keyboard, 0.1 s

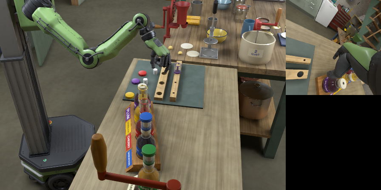R 71 722 1188, -6 99 -9, 80 0 -60, 33, tips 15 14 125, 15 80 125, 6 43 74, -10 40 66. Base. Camera 941, 0 59 81, 100 1 0

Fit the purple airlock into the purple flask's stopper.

> d9 f6 w20 i1 q4
